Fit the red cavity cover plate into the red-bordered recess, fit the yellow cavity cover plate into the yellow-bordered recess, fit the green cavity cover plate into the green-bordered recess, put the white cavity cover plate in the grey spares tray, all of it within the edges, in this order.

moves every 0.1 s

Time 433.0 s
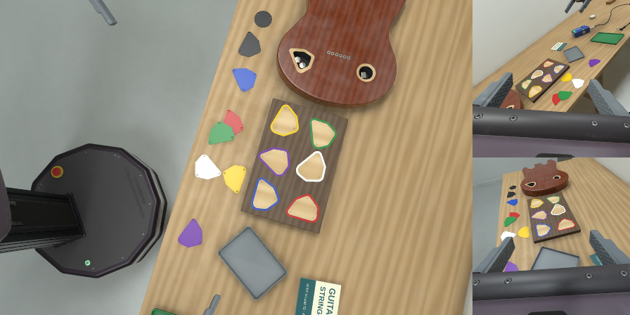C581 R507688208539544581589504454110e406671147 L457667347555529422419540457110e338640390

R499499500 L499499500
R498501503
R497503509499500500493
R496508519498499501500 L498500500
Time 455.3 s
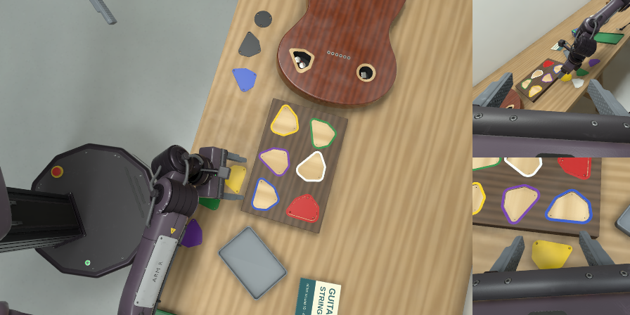C581 R506739274566575494492500400080e448689191 L457667347555529422419540457110e338640390

R496513500500508499500
R498508499
hold
R500501499
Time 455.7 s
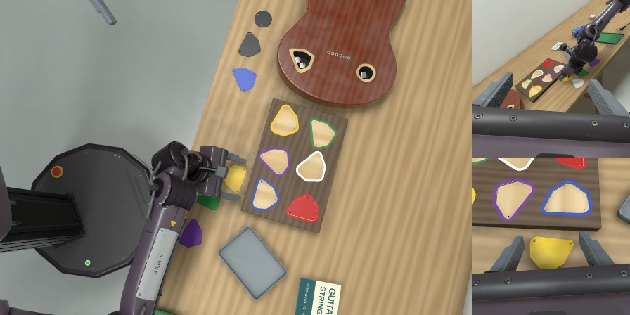C581 R505744274566574490485500401080e449689194 L457667347555529422419540457110e338640390

hold
hold
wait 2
R500499499
R501499499
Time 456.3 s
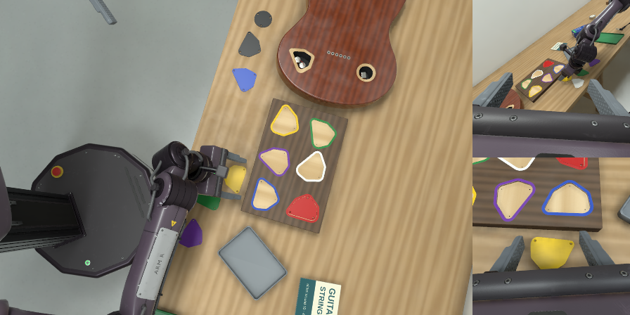C581 R505744274566574490485500401080e450689194 L457667347555529422419539457110e338640390

R501500499
hold
hold
R500502498
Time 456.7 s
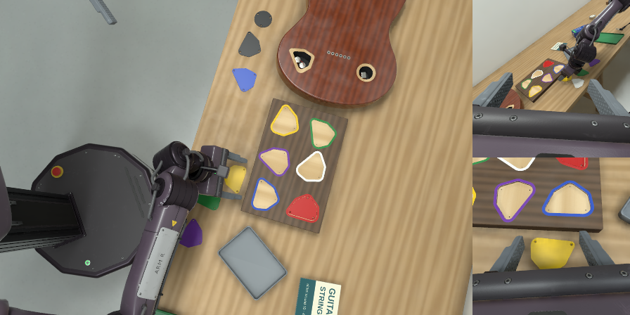C581 R506744274566574490485500401080e450688194 L457667347555529422419539457110e338640390

R500505498500501500500
R500505499
R499504499
R499504499
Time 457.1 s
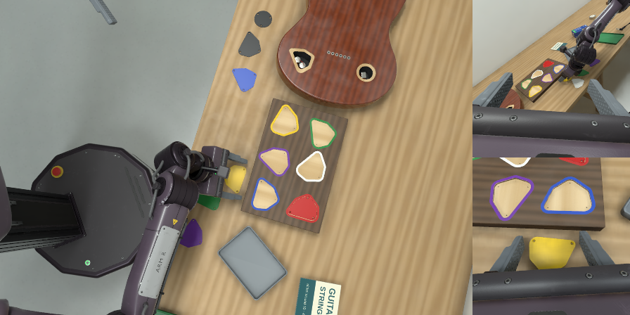C581 R506746274566574489484500401080e450688194 L457667347555529422419539457110e338640390

hold
R500501499
hold
R500501498500500500486
hold
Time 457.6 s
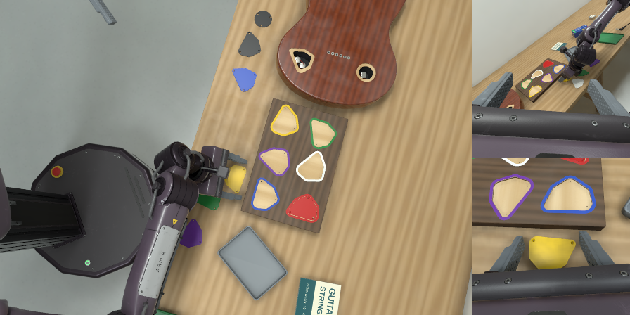C581 R506747274566574489484500401080e451688195 L456667347555529422419539457110e338640390

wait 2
R500501499
hold
R500499499
R500496499
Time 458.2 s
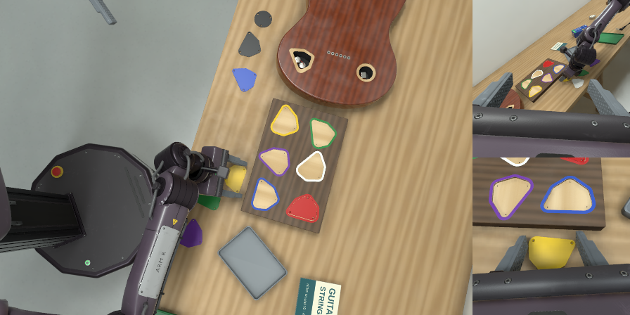C581 R506747274566574489484500401070e451688194 L457667347555529422419540457110e338640390

R499490499
R498484499
R499483499
R500488498
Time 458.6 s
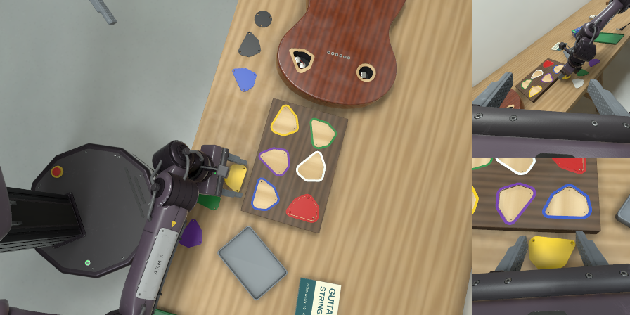C581 R506741274566574489484500401070e449689194 L456667347555529422419540457110e338640390

R500493499
hold
hold
hold
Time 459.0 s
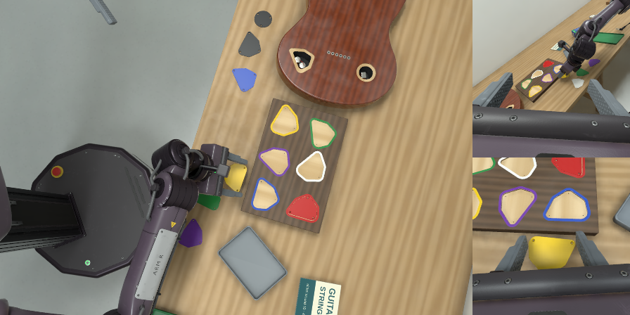C581 R506740274566574489484500401070e448690194 L457667347555529422419539457110e338640390

R499496500500498500500
R500493503500494500500
R500493506500489500500
R500495508501485500500
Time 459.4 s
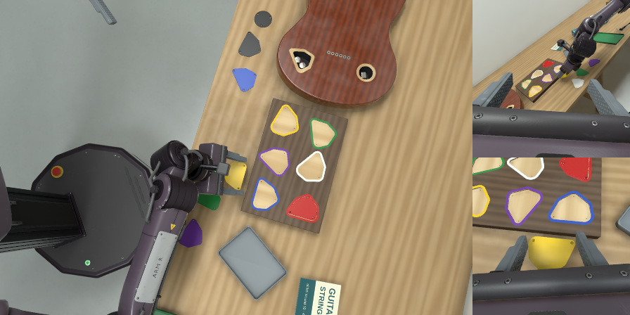C581 R506738276567574495493499400070e449689193 L457667347555529422419540457110e338640390

R500496509501483500500
R500497509500482500500
R500498509500481500500
R499499508500481501500
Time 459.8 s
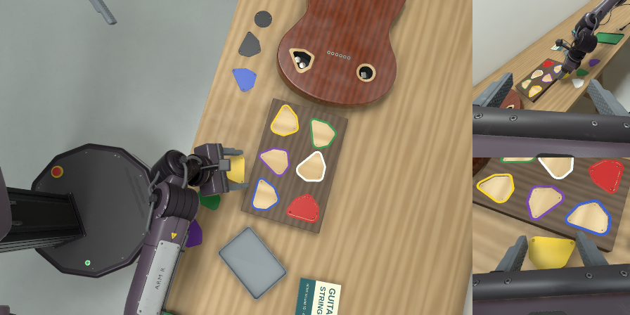C581 R506737280566574513520500402070e453681187 L457667347555529422419540457110e338640390

R498499508500482501500
R498499508501482500500
R499499509501482500500
R499499509501481500500
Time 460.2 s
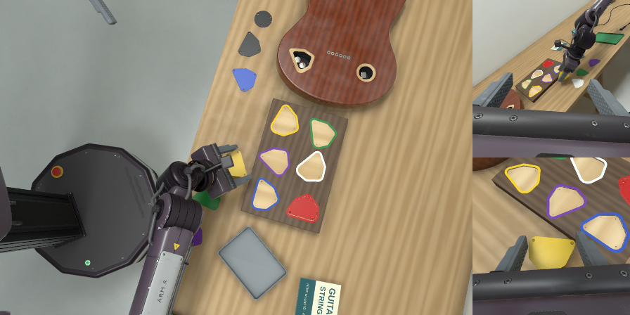C581 R506736284559574531546500411070e456675183 L457667347555529422419540457110e338640390

R498499508500482500500
R498499508500482500500
R498499508500482500500
R498499508501482500500
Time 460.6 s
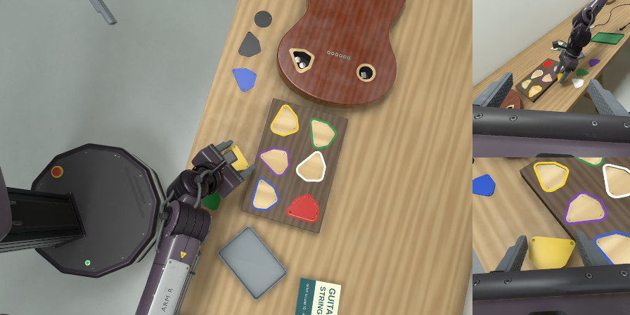C581 R505736288548574546569500428070e457671180 L457667347555529422419540457110e338640390

R497500508501482500500
R497500507500482500500
R497501507500482500500
R498501507500482500500
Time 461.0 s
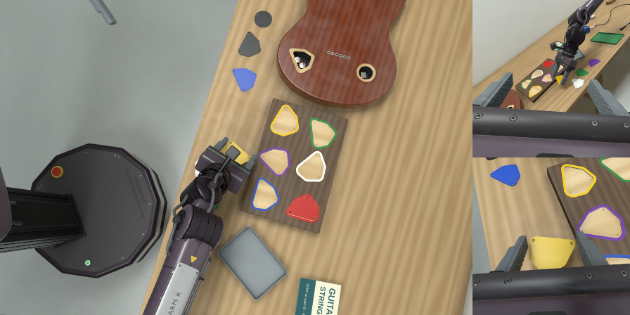C581 R504737292534574558586500449070e458669180 L457667347555529422419540457110e338640390

R497501507500481500500
R497501507500481500500
R496502506500482500500
R496503505500482500500
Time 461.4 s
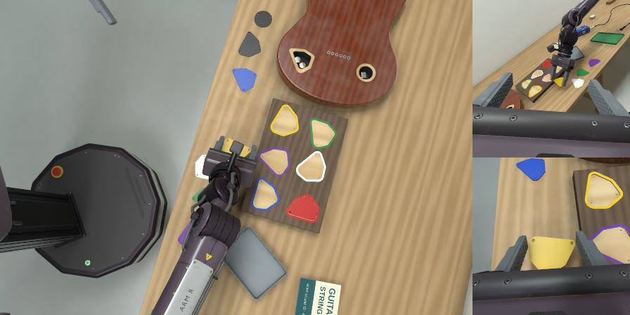C581 R503738296517574565597500476070e461667184 L457667347555529422419540457110e338640390

R496504504500482500500
R497505504500482500500
R497509502500484501500
R497512502500487501500
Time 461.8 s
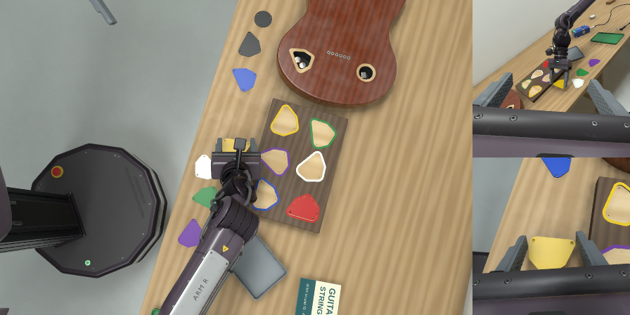C581 R502741298498574567600500502070e464666190 L457667347555529422419540457110e338640390

R498513501500492500500
R499513499
R499509498500499499500
R499504499500499499511
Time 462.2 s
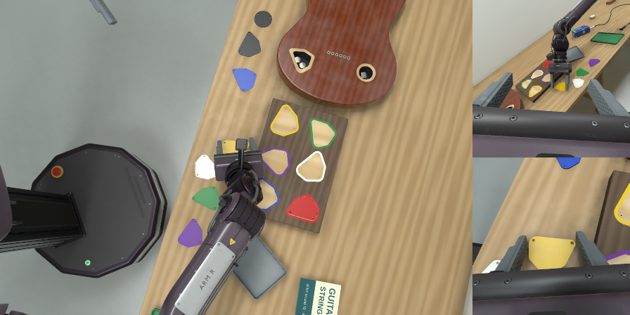C581 R502746298493574566600500510070e465667194 L457667347555529422419540457110e338640390

R499501499500500500500
hold
hold
hold
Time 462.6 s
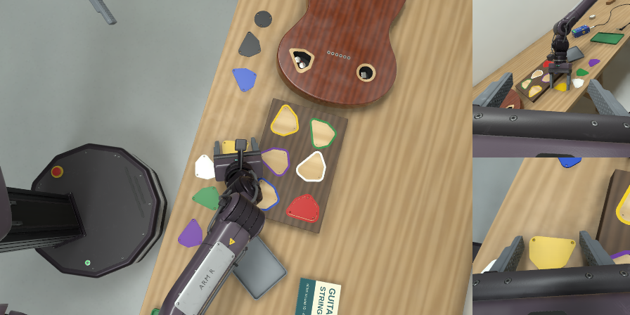C581 R501747298493574566599500510081e465667194 L456667347555529422419540457110e338640390

hold
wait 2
R500497499500502500500
R500495499500504500497
R501492499500508500500
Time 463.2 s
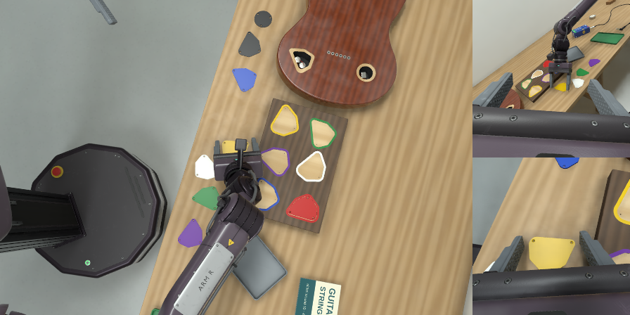C581 R502746298495575566600500507081e465668193 L457667347555529422419539457110e338640390

R501490499499513500495
R501491498498516500500
R501493498498518500500
R502493498498519500500
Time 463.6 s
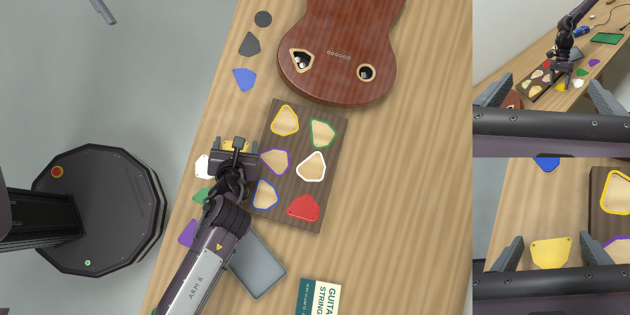C581 R503742298510576564599500484081e463668188 L456667347555529422419540457110e338640390

R501494498498518501500
R500494498498518500493
R499495497498518500500
R498496496499518501500
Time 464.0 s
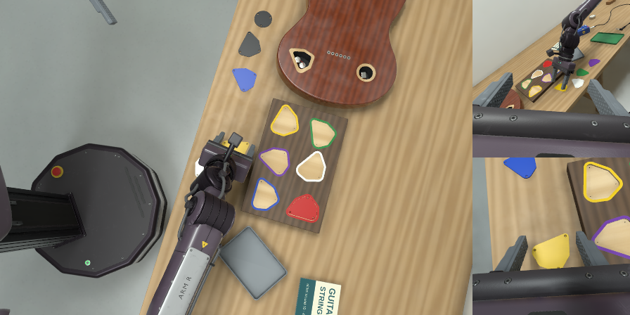C581 R503740297527578556590500457070e461670187 L457667347555529422419539457110e338640390

R497496496499519501500
R496498496498519501500
R496500495498518501500
R496501496498518501500
